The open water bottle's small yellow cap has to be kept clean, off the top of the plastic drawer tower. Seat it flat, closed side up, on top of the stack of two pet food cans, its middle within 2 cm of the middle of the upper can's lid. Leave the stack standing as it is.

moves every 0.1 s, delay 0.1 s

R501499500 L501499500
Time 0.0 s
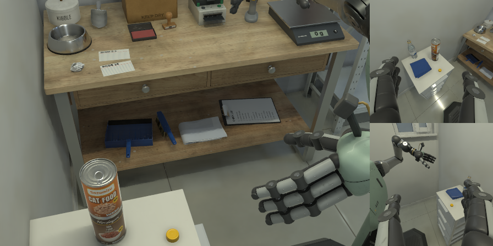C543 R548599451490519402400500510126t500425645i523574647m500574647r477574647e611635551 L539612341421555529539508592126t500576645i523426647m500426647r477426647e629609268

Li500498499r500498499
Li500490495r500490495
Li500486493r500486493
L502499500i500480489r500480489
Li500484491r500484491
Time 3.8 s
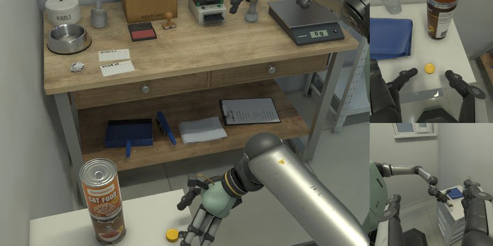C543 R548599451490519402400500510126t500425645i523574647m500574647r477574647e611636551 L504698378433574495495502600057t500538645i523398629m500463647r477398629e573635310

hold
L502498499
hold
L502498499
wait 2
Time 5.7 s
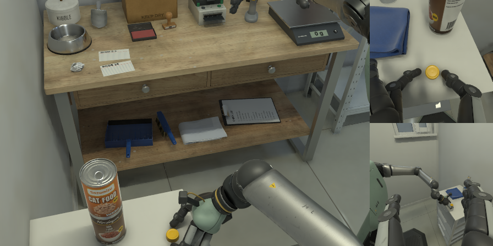C543 R548599451490519402400500510126t500425645i523574647m500574647r477574647e611636551 L499710376433574495495502600042t500530645i523397629m500471647r477397629e575638309

Lt500499500m500502500
L500500500t500498500i500501501m500505499r500501501
L499500500t500496500i500504503m500507499r500504503
Lt500498500i500501500m500502500r500501500
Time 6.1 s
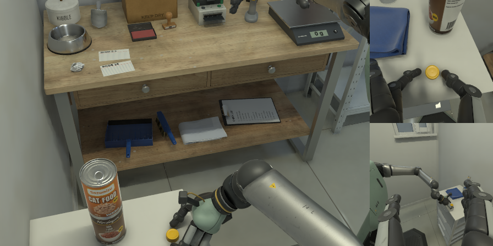C543 R548599451490519402400500510126t500425645i523574647m500574647r477574647e611636551 L499710376433574495495502600040t500530645i523397629m500472647r477397629e575638309

Lt500496500i500499499m500504500r500499499
L501500499t500496500
Lt500496500m500503500
Lt500498500i500501501m500503500r500501501
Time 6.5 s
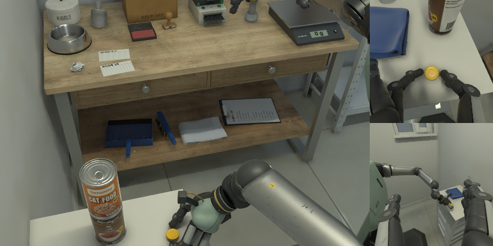C543 R548599451490519402400500510126t500425645i523574647m500574647r477574647e611636551 L498710376433574495495502600032t500527645i523397629m500477646r477397629e575638309

Lt500496499i500505504m500506498r500505504
Li500506505r500506505
Lt500495499i500506505m500506498r500506505
Lt500496499i500506505r500506505
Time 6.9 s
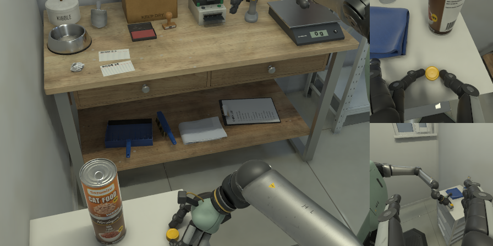C543 R548599451490519402400500510126t500425645i523574647m500574647r477574647e611636551 L498710376433574495495502600028t500525645i523401632m500480646r477401632e575638309

Li500506505m500504499r500506505
L501495500i500506505r500506505
L501489500i500504503
L500479500500501501500i500500499r500502502
